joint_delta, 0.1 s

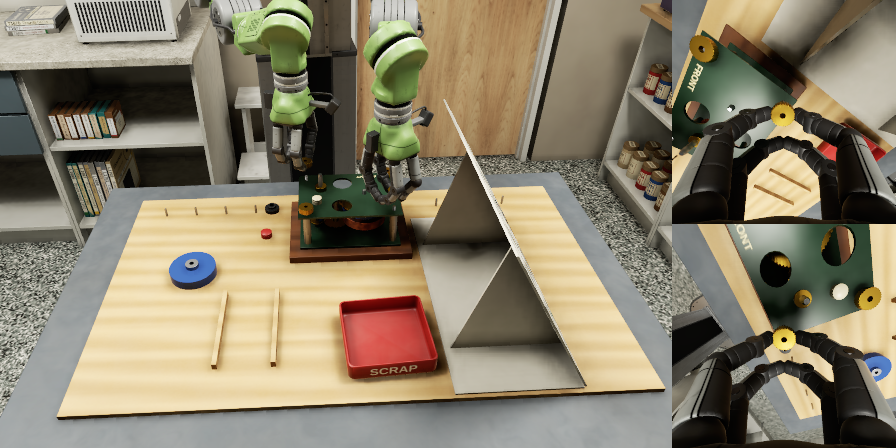R joints -17 -16 83 43 55 -141 98, 485 -72 145, 0 0 -100, 90 -43 0, 19, tips 18 -17 146, 18 18 146, -18 5 141, -18 -5 142. L joints -12 33 31 44 52 -137 -86, 629 77 145, 0 0 -100, 87 50 0, 19, tips 18 16 146, 18 -19 146, -18 -5 142, -18 5 142. Torso joints 799. Base. Camera 1405 -113 698, -78 10 -61, 14 99 -2

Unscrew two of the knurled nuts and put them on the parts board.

R500500505498502497502485t500523489i500469484m500482490r500518490 L500491508503504494507485t500478490i500532484m500518489r500482489 B500500500
